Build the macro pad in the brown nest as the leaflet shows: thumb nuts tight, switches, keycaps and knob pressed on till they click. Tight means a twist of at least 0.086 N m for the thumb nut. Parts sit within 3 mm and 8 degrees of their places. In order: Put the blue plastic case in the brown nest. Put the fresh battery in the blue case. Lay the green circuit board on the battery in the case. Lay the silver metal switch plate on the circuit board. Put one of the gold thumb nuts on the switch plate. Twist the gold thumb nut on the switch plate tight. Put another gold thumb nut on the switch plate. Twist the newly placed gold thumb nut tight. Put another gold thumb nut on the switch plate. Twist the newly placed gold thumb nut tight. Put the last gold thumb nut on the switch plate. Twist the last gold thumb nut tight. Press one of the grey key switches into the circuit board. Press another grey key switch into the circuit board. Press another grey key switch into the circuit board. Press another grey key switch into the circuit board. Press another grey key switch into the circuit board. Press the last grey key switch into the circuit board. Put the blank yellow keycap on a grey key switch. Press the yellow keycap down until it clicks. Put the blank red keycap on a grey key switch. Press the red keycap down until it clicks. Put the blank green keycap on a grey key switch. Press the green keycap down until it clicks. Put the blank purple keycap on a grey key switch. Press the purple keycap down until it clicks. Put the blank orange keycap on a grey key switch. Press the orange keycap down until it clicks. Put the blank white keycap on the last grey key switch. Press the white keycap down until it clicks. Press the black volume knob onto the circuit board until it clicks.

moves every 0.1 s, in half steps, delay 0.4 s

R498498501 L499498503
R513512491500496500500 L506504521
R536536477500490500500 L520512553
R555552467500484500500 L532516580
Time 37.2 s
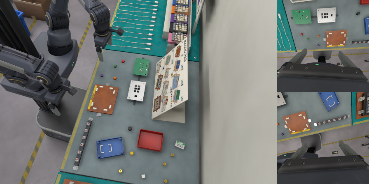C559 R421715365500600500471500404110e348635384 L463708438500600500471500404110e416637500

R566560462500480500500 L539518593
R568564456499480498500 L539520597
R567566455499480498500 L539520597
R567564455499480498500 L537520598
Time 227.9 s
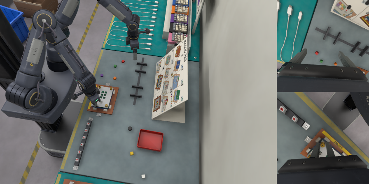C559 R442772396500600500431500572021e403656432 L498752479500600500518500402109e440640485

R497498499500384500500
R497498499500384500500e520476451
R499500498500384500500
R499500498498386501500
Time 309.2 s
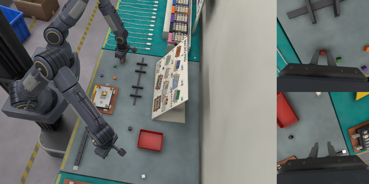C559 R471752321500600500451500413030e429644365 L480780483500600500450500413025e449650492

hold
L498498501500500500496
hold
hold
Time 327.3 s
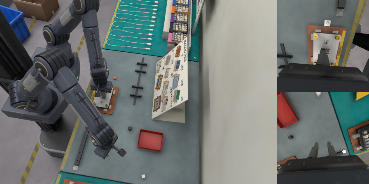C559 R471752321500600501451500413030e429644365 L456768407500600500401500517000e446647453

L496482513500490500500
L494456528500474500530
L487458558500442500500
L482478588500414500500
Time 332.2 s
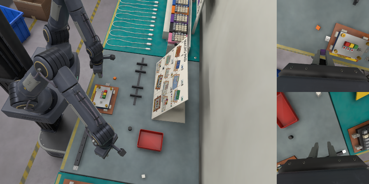C559 R471752321500600500451500413030e429644365 L449762437500600500502500400017e425632461

L502514486e515512486
L501508497500502500500
hold
L499500503
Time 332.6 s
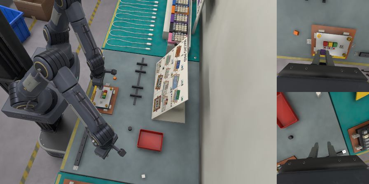C559 R471752321500600501451500413030e429644365 L452763418500600500485500401017e429636450

hold
hold
hold
hold
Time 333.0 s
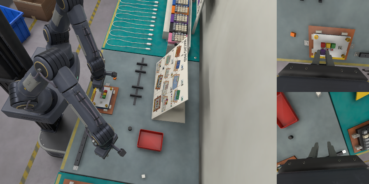C559 R471752321500600501451500413030e429644365 L452765417500600500483500401017e431637448

hold
hold
L497498504
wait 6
L498510501
L497520499
L497520499
L498514501499500498500
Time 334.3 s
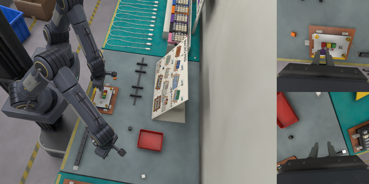C559 R471752321500600501451500413030e429644365 L452765418500600501483500401017e431637448

L499512503
L498508501
L498504501
hold
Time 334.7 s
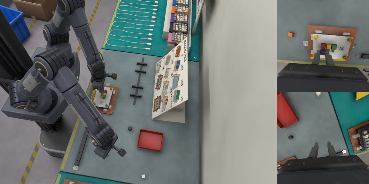C559 R471752321500600501451500413030e429644365 L452769417500600501483501401017e432639446

hold
L499500503500500500510
L498500501500500500506
hold
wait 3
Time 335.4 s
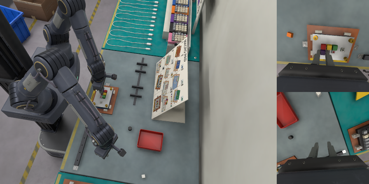C559 R471752321500600501451500413030e429644365 L452770417500600500483500401017e433640444

hold
hold
hold
hold
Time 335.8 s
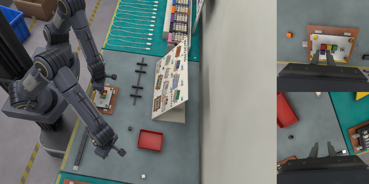C559 R471752321500600501451500413030e429644365 L452770417500600500483500401023e433640444

L501482502
L504470503500500500477
L501478502
hold
L498498501
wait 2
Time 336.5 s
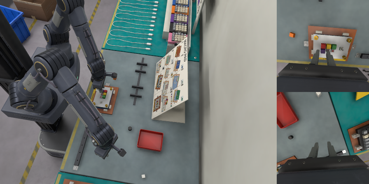C559 R471752321500600501451500413030e429644365 L452767417500600500483500401023e432638446

hold
L498504501
L498510501
L499514503
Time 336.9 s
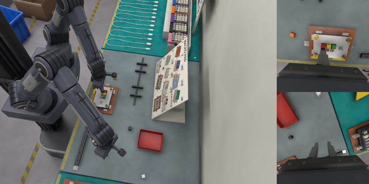C559 R471752321500600501451500413030e429644365 L452766417500600500483500401000e431638447

L499514503
L498512501
L498514501
hold
hold
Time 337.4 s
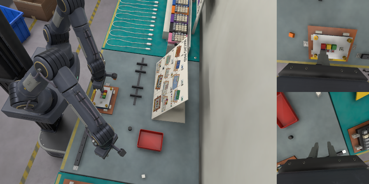C559 R471752321500600501451500413030e429644365 L452768417500600500483500401000e432639445

L503484510
L510456524498500501530
L525456553
L538478579
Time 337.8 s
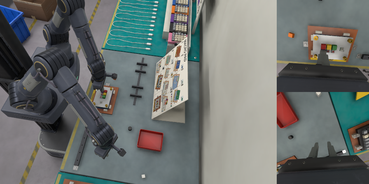C559 R471752321500600501451500413030e429644365 L452769417500600500483500401000e433639445

L547494593
L547500591
L542512582
L537526571
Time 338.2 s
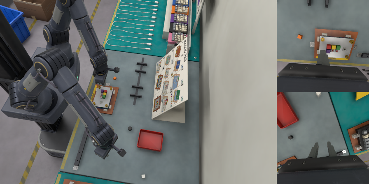C559 R471752321500600501451500413030e429644365 L456762425500600500483500401000e431636454

L520536544
L507538519
L500530504
L498516501
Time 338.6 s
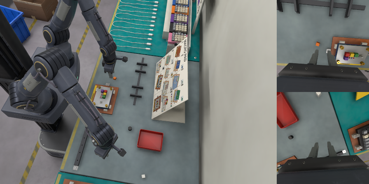C559 R471752321500600501451500413030e429644365 L465763442500600499483499401030e435636467

L498506501
hold
hold
hold
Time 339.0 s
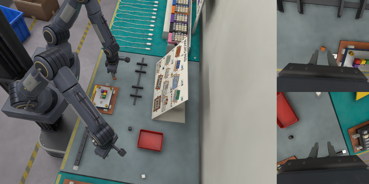C559 R471752321500600501451500413030e429644365 L468771448500600500483500401030e442641467

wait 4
L496506500502532499496
L494516501502562499500
L495528503500546500496
L496534502
L498528501
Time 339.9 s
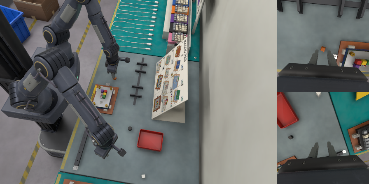C559 R471752321500600501451500413030e429644365 L468772448500600500483500401030e443641467

L498518501
L498510501
L500506500500500500496
hold
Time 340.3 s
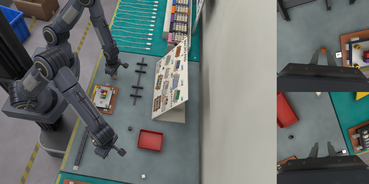C559 R471752321500600500451500413030e429644365 L468777448500600500455500411026e447645466

L498500501500500500496
L498498501499500498496
hold
L498498501500500500496
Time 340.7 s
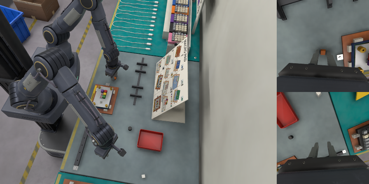C559 R471752321500600500451500413030e429644365 L468780448500600500455500411026e449647465

L498498501500500500496
L498500501500500500496
hold
L498500501500500500496
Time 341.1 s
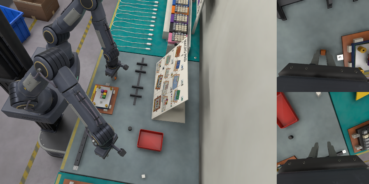C559 R471752321500600501451500413030e429644365 L468780448500600500455500411020e449647464

L498500501500500500505
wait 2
L498466501
L497432499
L494416492500498500500
L487422480500496500500
L475448447500488500500
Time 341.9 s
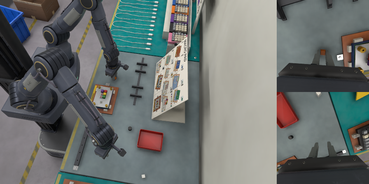C559 R471752321500600501451500413030e429644365 L468780448500600500455500411017e449647465

L462478418501482502500
L458494405501480502500
L458500405500480500500
L454500402497478499500
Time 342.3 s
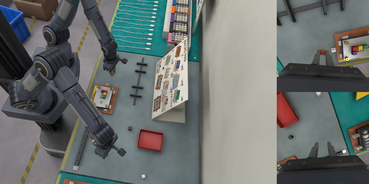C559 R471752321500600500451500413030e429644365 L466763445501600500457500410017e437637471

L456500406497478499500
L463504423498484501500
L473510444500488500500
L484514470
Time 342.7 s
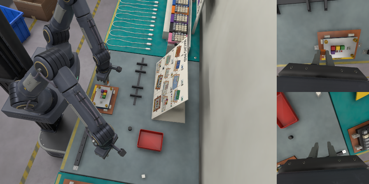C559 R471752321500600500451500413030e429644365 L457762424500600501471501404017e433636458

L495514489498498501500
L497508499
hold
hold
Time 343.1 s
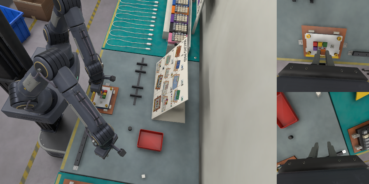C559 R471752321500600501451500413030e429644365 L450763409500600501483501401017e429638444

hold
hold
hold
hold
L499510503
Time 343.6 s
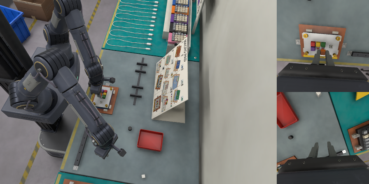C559 R471752321500600501451500413030e429644365 L450765408500600500483500401017e429639442

L499520503
L499520503
L498514501
L498510501
L498510501
hold
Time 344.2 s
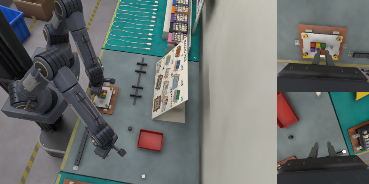C559 R471752321500600501451500413030e429644365 L450767408500600500483500401017e430640441

hold
hold
L499500503499500498510
L499500503499500498506
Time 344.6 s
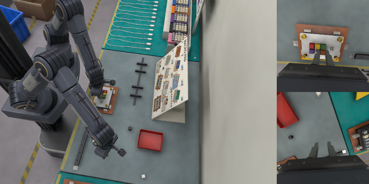C559 R471752321500600501451500413030e429644365 L450770408500600500483500401017e432642439

hold
hold
hold
hold
hold
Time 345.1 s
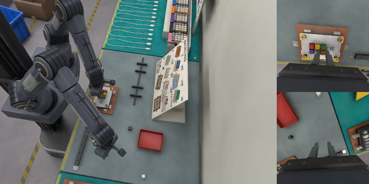C559 R471752321500600501451500413030e429644365 L450770408500600500483500401025e431642438

hold
L500482500
L502470499500500500477
L500476500
hold
L499498503
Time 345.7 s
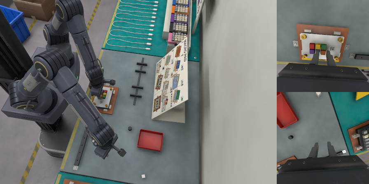C559 R471752321500600501451500413030e429644365 L450770408500600500483500401023e431642438

hold
hold
L498500501
L498506501
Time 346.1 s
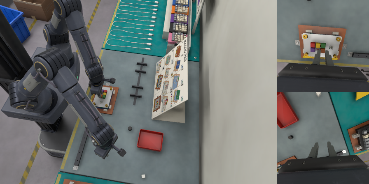C559 R471752321500600501451500413030e429644365 L451766408500600500483500401008e430640441

L498510501
L499512503
L499512503
L498512501
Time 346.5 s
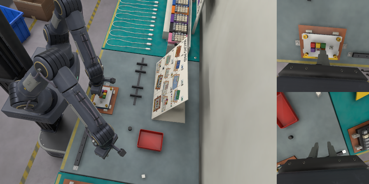C559 R471752321500600501451500413030e429644365 L451766408500600500483500401000e430640441

L498516501
hold
hold
R528506485500492500500 L498482505
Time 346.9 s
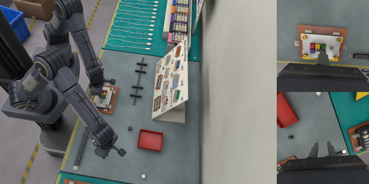C559 R471752321500600501451500413030e429644365 L451768408500600500483500401000e431641440

R560512467500486500500 L502452513500500500530
R575516457500482500500 L511442539
R578516455499480498500 L520454569
R581518456499480498500 L527474587
R584520454499480498500 L531484594
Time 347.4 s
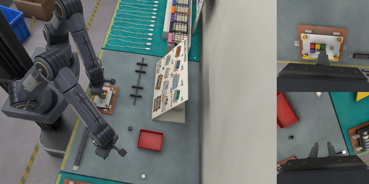C559 R473752320500600500453500412030e430645364 L451767408500600500483500401000e430640441

R582520454499480498500 L530490597
R582520454499480498500 L531490599
R570530462500482500500 L530490597
R554544470500486500500 L530490597
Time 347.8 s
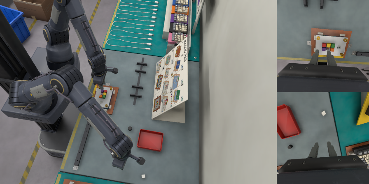C559 R491756310500600500466500406030e441658355 L455758421500600500483500401030e428634455

R529546483501492497500 L530488597
R511538495 L530488597
R500524500 L530490597
R498514501 L531490594
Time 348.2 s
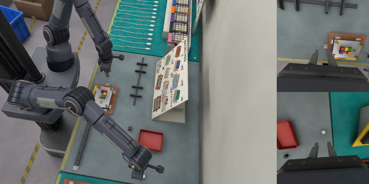C559 R508762300499600500480500402030e449678345 L462756442500600500483500401030e428632470

R498506501 L529490591
L526492581
L519494562
R498498501 L511494539
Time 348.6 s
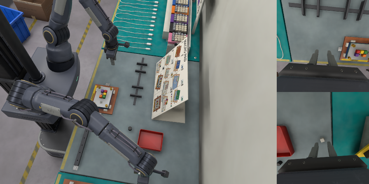C559 R512770298500600501484501401030e451689340 L469754463500600499483499401030e426632483

L506496520
hold
L498500501
hold
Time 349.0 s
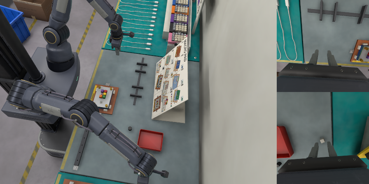C559 R512771298500600501483501401030e451690340 L475752480500600499483500401030e425633490

hold
hold
hold
hold
R499506503498464501496
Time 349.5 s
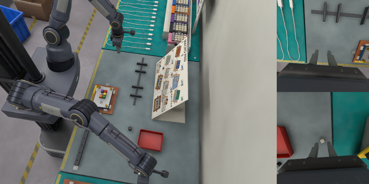C559 R512771298500600501483501401030e451690340 L475752483500600500483500401030e425633491

R500516504498434501500e504518500
R499528503500450500496e504524500
R498532501
R498528501
R498518501500500500500
R498510501
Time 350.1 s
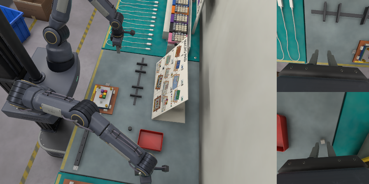C559 R513774298499600500513500401026e451691341 L475752483500600500483500401030e425633491

R498506501499500498496
hold
R498498501500500500496
hold
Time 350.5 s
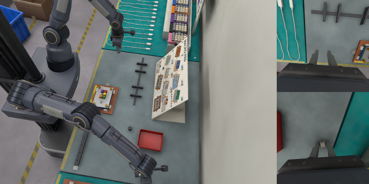C559 R513780298499600500516500401026e452695340 L475752483500600500483500401030e425633491

R498498501500500500496
R498498501
R498498501500500500496
hold
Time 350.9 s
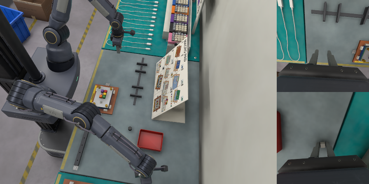C559 R513780298500600500516500401022e452695340 L475752483500600500483500401030e425633491

R498498501500500500496
hold
R496500500500500500496
R496500500500500500505
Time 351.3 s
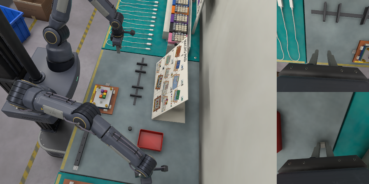C559 R513780298500600500516500401018e452696340 L475752483500600500483500401030e425633491

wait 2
R498464501
R496428502
R493412513
R484422526500502500500
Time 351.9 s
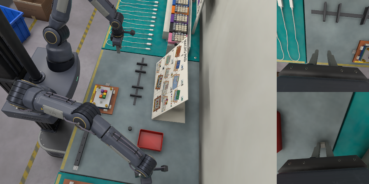C559 R513780298500600500516500401017e452696340 L475752483500600500483500401030e425633491

R470448556500504500500
R455478584500506500500e485410571
R446494597500508500500e482420579
R444498596500508500500
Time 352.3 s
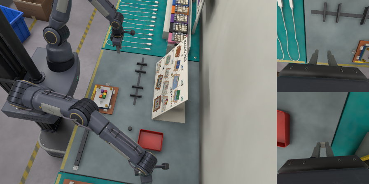C559 R512768299500600500516500401017e450687342 L475752482500600500483500401030e425633491

R446500595501508502500
R446498597501508502500
R446498597501508502500
R445498598500508500500
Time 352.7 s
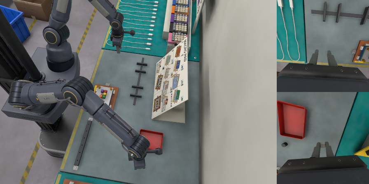C559 R504762315501600500511500401017e447667355 L475752483500600500483500401030e425633491

R446500595500508500500
R446500595501508502500e469470563
R448498596501508502500e468474564
R448498596500508500500e464476561
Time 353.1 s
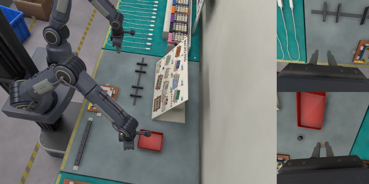C559 R493762336500600500505500400017e440655369 L475752483500600500483500401030e425633491

R446500597500508500500e461478560
R446500595501506502500e460482559
R447498594501506502500e458486558
R447498594502508499500e455488557
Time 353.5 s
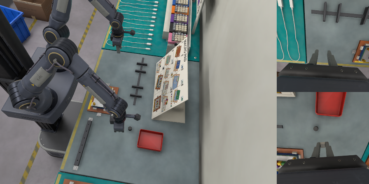C559 R482762357500600500499500400017e432647382 L475752483500600500483500401030e425633491

R446498597502508499500
R446500595501508502500
R447500594501508502500
R448500592500508500500
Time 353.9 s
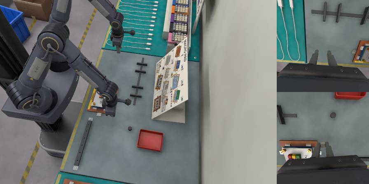C559 R470762378500600499494499400017e423643395 L475752483500600500483500401030e425633491

R455504579500506500500
R466510560500504500500
R479514533
R490514512
